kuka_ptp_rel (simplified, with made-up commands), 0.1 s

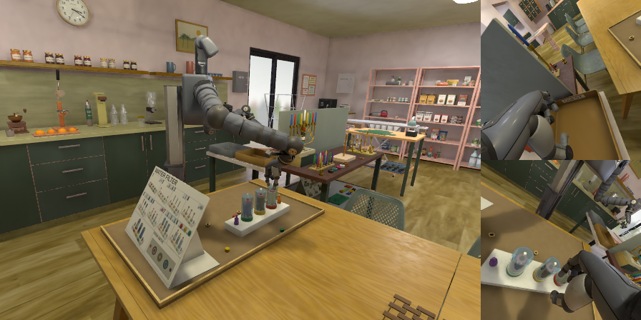R joints 18 75 -31 68 111 -95 -127, 349 -538 963, 0 0 -100, -33 94 0, 17, tips 15 25 124, 15 69 125, 6 43 74, -10 40 66, -21 39 59. L joints 4 32 12 117 51 -88 -21, 460 320 1018, 0 0 -100, -86 51 0, 28, tips 16 -17 107, 16 -77 108, 6 -44 74, -10 -40 66, -21 -39 59. Torso joints 838. Base. Camera 55 -1550 1361, 14 95 -27, 99 -14 3

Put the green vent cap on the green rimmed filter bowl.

R: PTP_REL {A1 -1.65, A2 0.64, A3 0.80, A4 -0.23, A5 1.97, A6 2.76, A7 2.25}
R: GRIP(17.2)
L: GRIP(28.1)
